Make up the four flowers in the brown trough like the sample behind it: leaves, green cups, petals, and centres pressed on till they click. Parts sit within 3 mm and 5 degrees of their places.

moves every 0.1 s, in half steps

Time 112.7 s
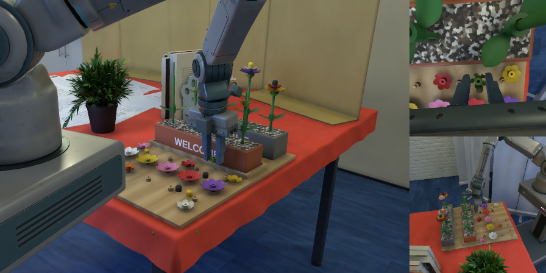C520 R509596479506599508578500438025e514478411

R474390522500524500500
R468392538500528500500
R464398553500530502500
R460404563500532502500
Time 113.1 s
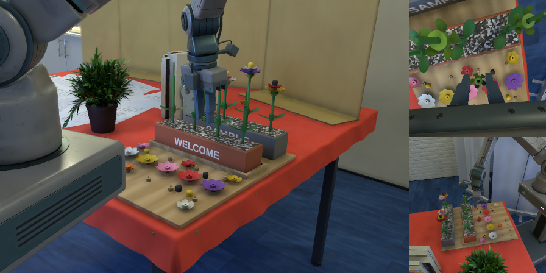C520 R503573487508599506564500423025e506464412

R457412572500532500500
R455420580500532500500
R453426586500532500500
R452432588500530500500
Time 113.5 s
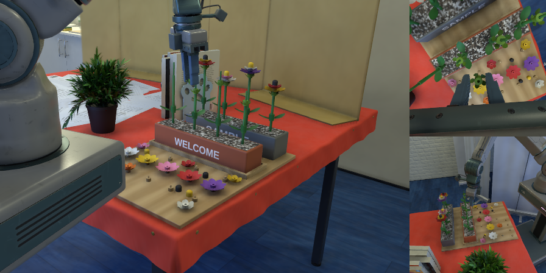C520 R493555504509600504544500410025e497458423

R452438592500526500500
R452450590500524500500
R463480569500518500500
R477508543502512500500
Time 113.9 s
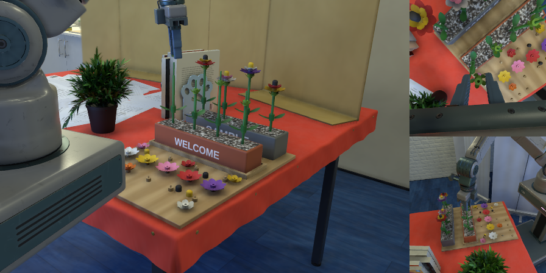C520 R484545520509600502528499404025e489459438

R491512519
R497504506
hold
hold
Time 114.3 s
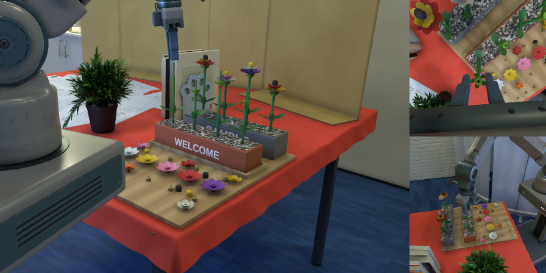C520 R482546524509600502525500403025e489461441

R500502500
R500506500
R500510500
R500512500
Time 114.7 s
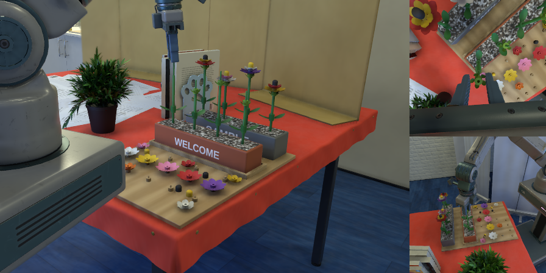C520 R482548524509600502525500403025e489461441

R500508500
hold
hold
hold
R500530500
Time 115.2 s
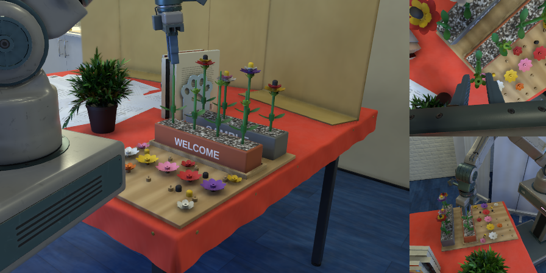C520 R482549524509600502525500403025e489462441

R500556500
R500544500
hold
R498500498
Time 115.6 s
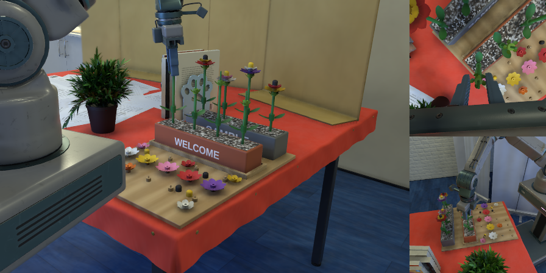C520 R482557524509600502525500403025e491465443

hold
R500500500498500500510
hold
hold
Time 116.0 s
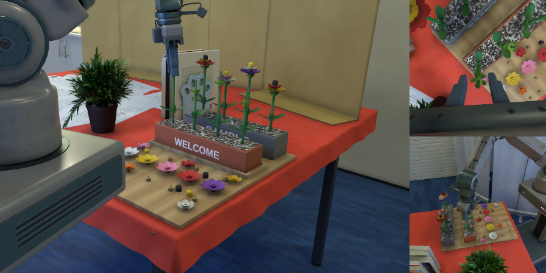C520 R482557524510600501525499403035e490465444

hold
hold
hold
R496480497500502500500
R491464491500504500529
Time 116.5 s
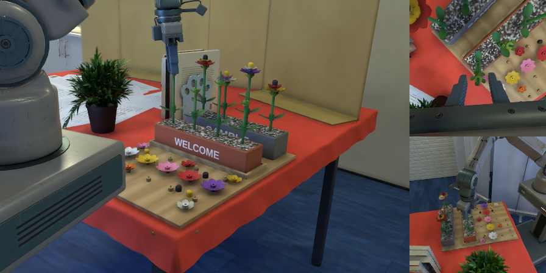C520 R482554524509600501524499403035e490464443

R474474474500508502500
R454498459499514504500
R439526446499520504500
R433548437499526504500
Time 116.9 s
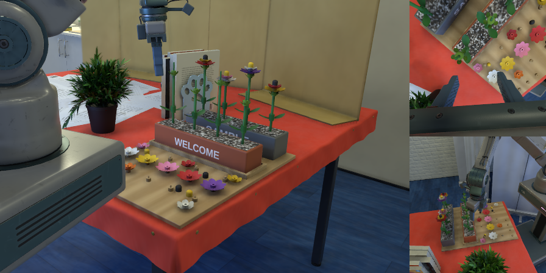C520 R471556514508600500512499401064e488458439

R433566437499530506500e496494497
R438576442499530506500e513518506
R449588452499530508500e528542516
R459596461501530508500e529554525
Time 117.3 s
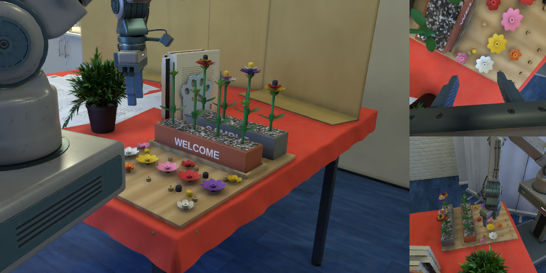C520 R458573503503600499489499401064e490461440

R470604473501530506500e531566533
R479604481501526504500e529574537
R487586490499518504500e524570530
R495562495500512502500e526564516
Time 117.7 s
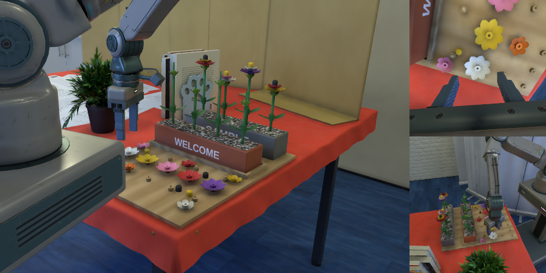C520 R454593499500600499473499404064e495476448

R500532498e519542505
R500510500
R500500500
hold
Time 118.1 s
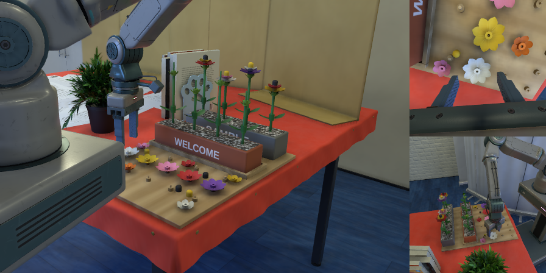C520 R454596499500600499471499404064e498482448

hold
hold
R500520500
R502538502
R502542502502500500500
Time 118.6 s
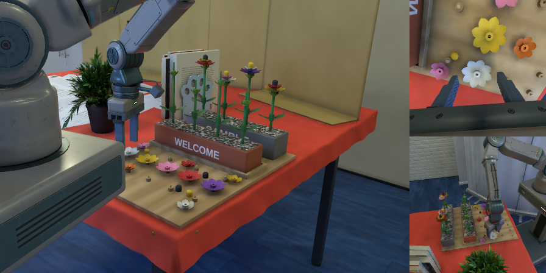C520 R454599499500600499471499404064e498484450

R502532500
R500518498
hold
hold
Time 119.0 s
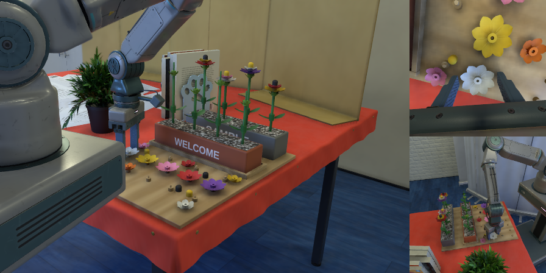C520 R454605499500600500471500404064e498487451

R500498500500500500487
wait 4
R500500500500500500497
hold
hold
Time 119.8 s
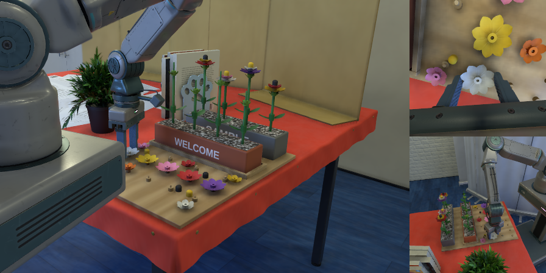C520 R454605499500600500471500404053e498487451

R500474500500496500496
R502442500500492500508
R506412501500484500500
R512394502500474500500
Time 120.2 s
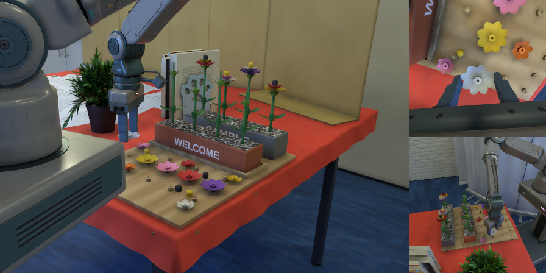C520 R455590500500600500480500402053e499480446

R519386505500466500500
R531388509498462500500
R550396516498460500500
R566406520498458502500
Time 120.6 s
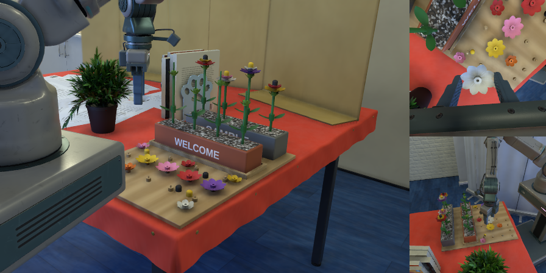C520 R462569502500600500505500400053e500470434

R585426525500458502500
R598446531500460500500
R608462533500462498500
R608474533500466500500
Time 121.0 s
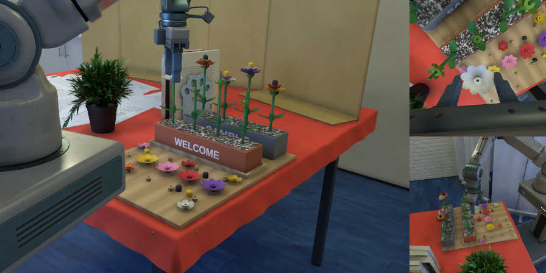C520 R482556507499600499535500406053e505472427

R589488526500476500500
R566502520500484498500
R535506511500490498500
hold
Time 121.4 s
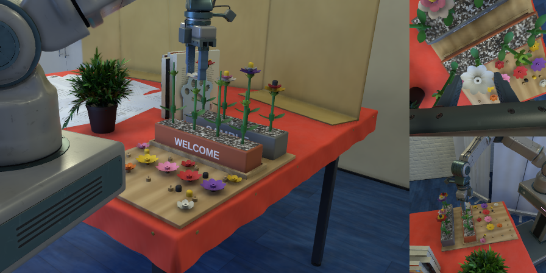C520 R497555512499600499548500412053e508477428

hold
hold
hold
R500502500e504506499
R500506500e506508499
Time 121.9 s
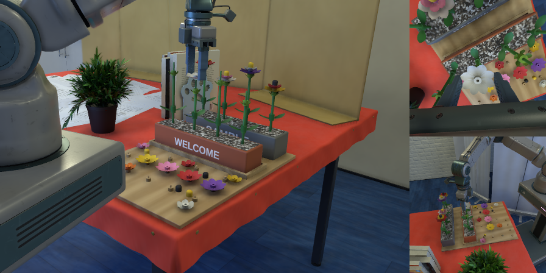C520 R497555512499600499548500412053e508477428

R500510500
R500512500
hold
R500502500
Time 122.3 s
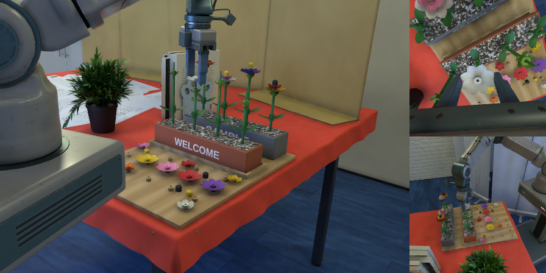C520 R497558512499600499547500412053e509478428

hold
hold
R500520500
R500536500
R500528500
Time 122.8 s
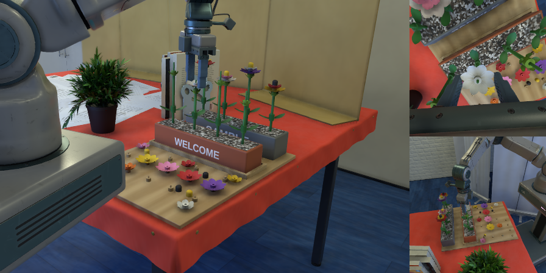C520 R497561512499600499547500412053e510480429

hold
hold
hold
R500500500500500500510
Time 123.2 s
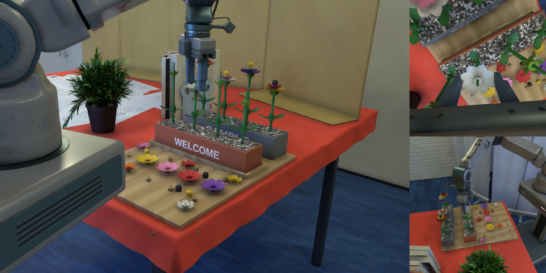C520 R497562512499600499547500412054e510481429

R500500500500500500509
hold
hold
R500500500
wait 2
R500472498500504500500
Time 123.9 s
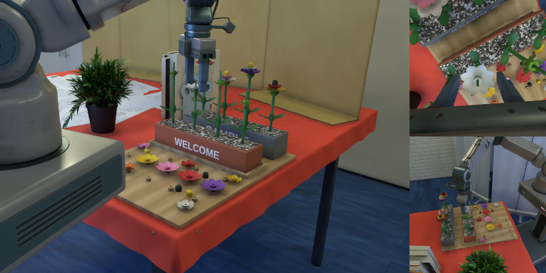C520 R497563512499600499547500412063e510481429

R500446490500510500500
R498444461500516500500
R498462433500522500500
R498496407500530500500
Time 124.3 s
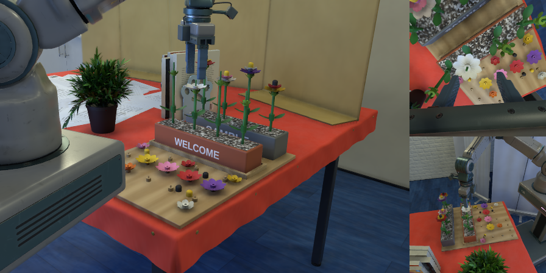C520 R497552504499600500537500407063e509472420

R496532392500536500500e507474412
R497556390500540500500
R497570398500542500500
R497584411498542500500
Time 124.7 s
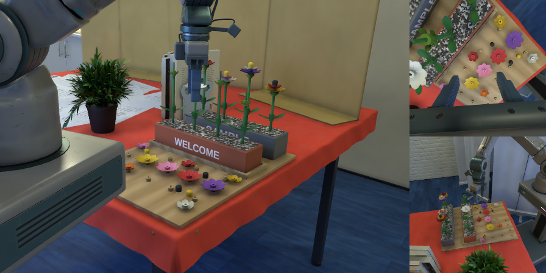C520 R496563481500600500508500400063e509467403

R498596423500542502500
R499608441500540502500e521532493
R498612459500536500500e526548514
R499598480500526500500
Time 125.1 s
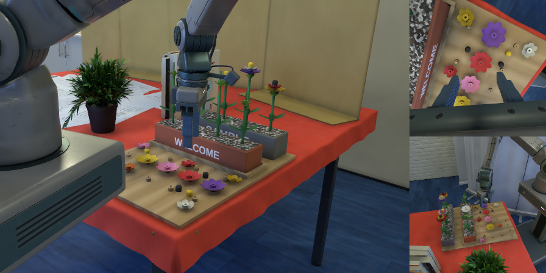C520 R495586468499600500479500402063e513473401

R500572490500516500500
R501538496500508500500
R500512500
hold
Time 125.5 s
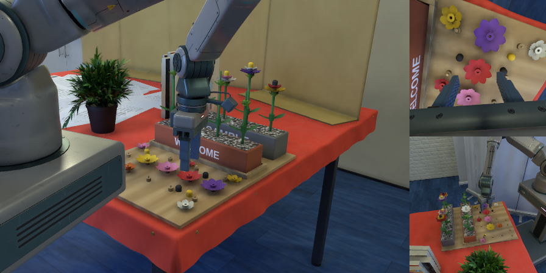C520 R495596467499600500471500404063e516479404

hold
R500520500
R500538500
R500542500
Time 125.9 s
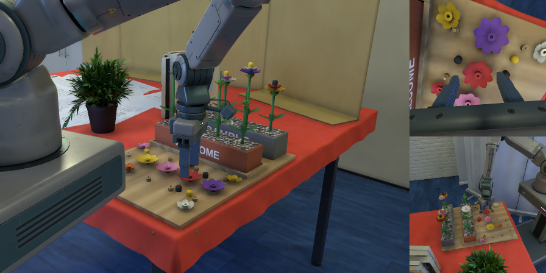C520 R495600467499600500471500404063e517482406

R500532500
R500518498
R500506500
hold
hold
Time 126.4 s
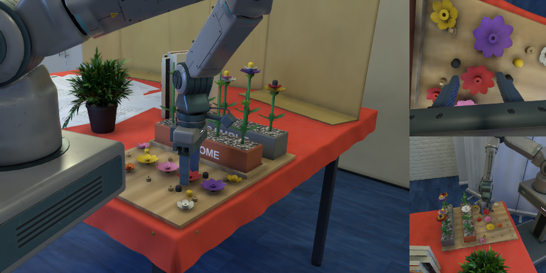C520 R495605467499600500471500404063e518485407

R500500500498500500488
hold
hold
hold
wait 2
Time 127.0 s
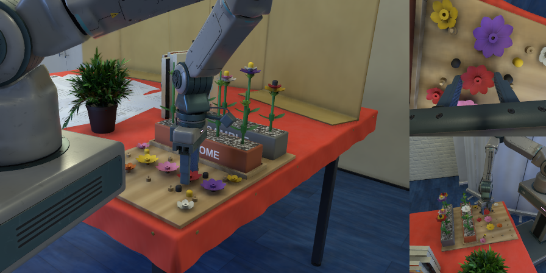C520 R495605467499600499471499404053e518485408

R500474500
R500446502500496500500
R497418506500488500500
R496400512500482500500
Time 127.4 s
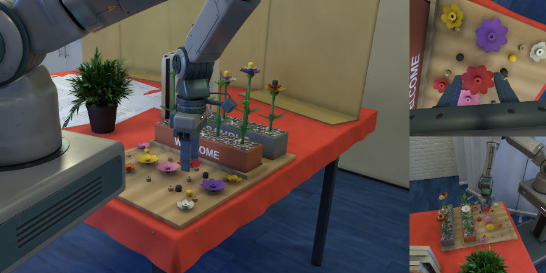C520 R495594467499600499475499403053e515478404

R495390521500476500500
R493392531500472500500
R489398545500470500500
R487404557500470502500
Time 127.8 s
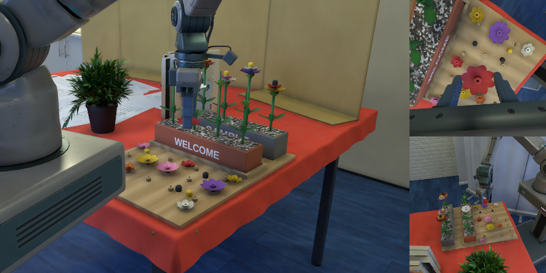C520 R494571473500600500495500400053e509466401

R483412570500468502500
R481424582500468500500
R478436592500468500500
R477444596500470500500
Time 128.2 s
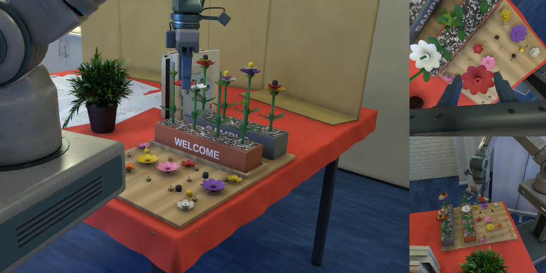C520 R491555488500600499516499401053e506465411

R477452600500470500500
R474460603500472500500e486526589
R474470605500474500500
R477482600500478500500
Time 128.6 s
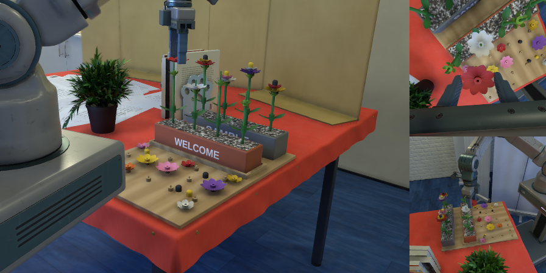C520 R485545513499600498539499408053e503470430

R483502574500484498500
R489518545502490498500
R497516518
R501506504500498500500
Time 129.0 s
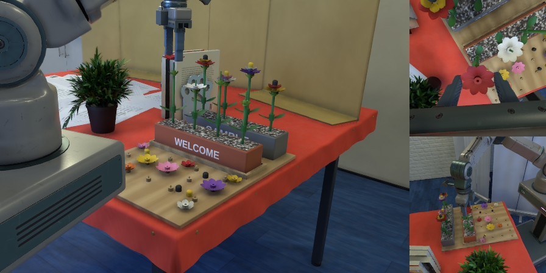C520 R482546524500600499547499412053e500474440

hold
hold
R500504500
R500506500
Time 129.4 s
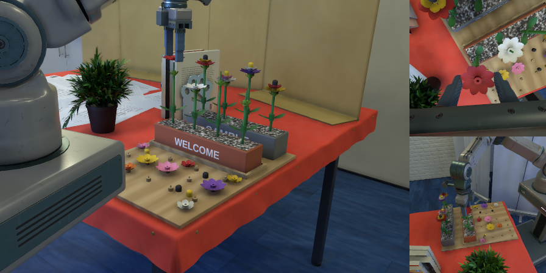C520 R482547524500600498547499412053e500475441

R500510500
R500512500
hold
R498502500
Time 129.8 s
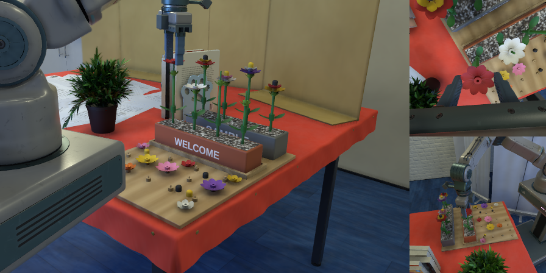C520 R482549524499600498547499412053e500476441

hold
hold
hold
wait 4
R498518500
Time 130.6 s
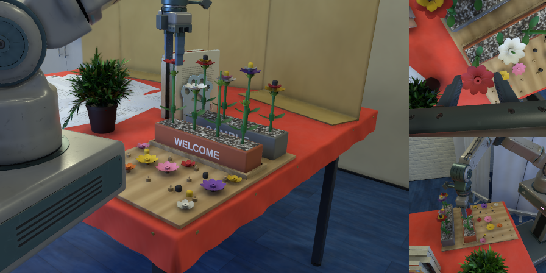C520 R482549524500600498547499412053e500476441

R498534500
R498528500
hold
hold
hold
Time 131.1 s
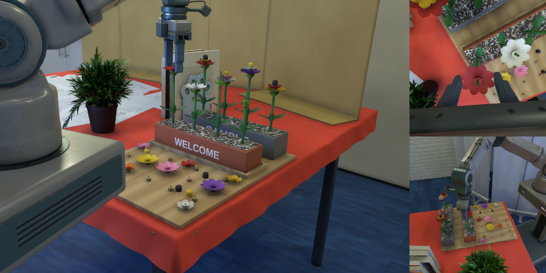C520 R482554524500600498547499412053e501477442

R498500500500500500509
hold
hold
hold
hold
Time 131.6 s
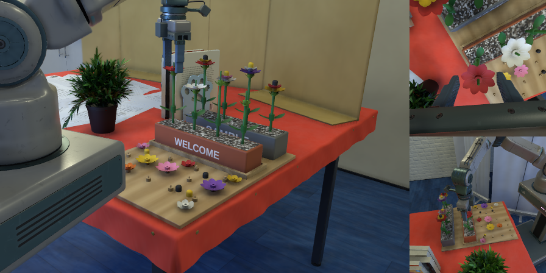C520 R482554524500600498548499412062e501477442

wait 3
R502500498
hold
R502500500
hold
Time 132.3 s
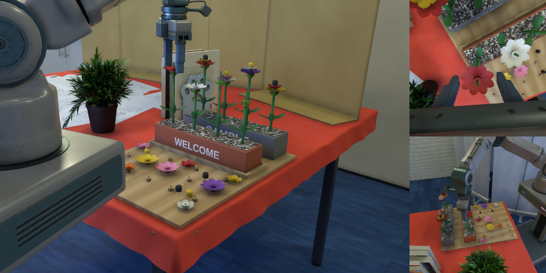C520 R482554524500600498547499412062e501477441

hold
R500472498
R503444492
R510434471
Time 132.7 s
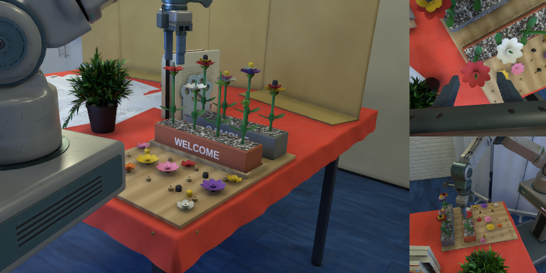C520 R483548523500600498547499412062e500475440

R520448450
R532486426e528480425
R536528408
R539558405
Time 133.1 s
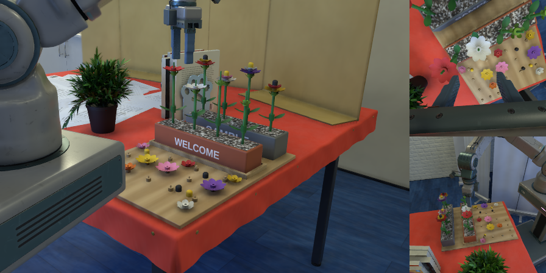C520 R490546506500600499548499412062e505470425

R538572409
R536580412
R533582414
R533582416e528528434
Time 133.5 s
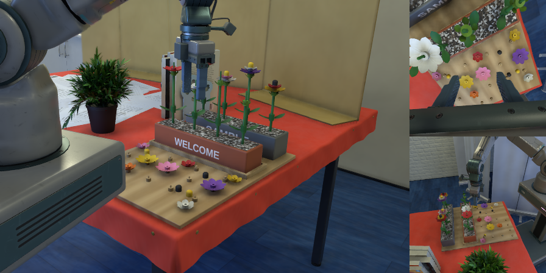C520 R496561489500600499548499412062e512472409

R533584418502500500500
R533586418
R533584416
R533584416
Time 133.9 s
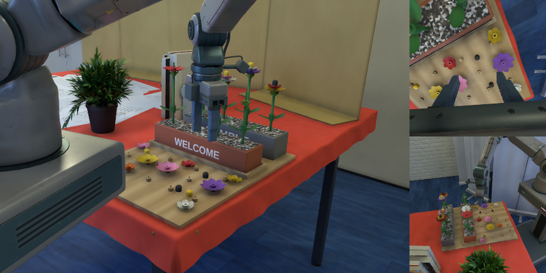C520 R504582469500600500548500412062e517479395

R532582420
R526568433
R520550450
R510526473
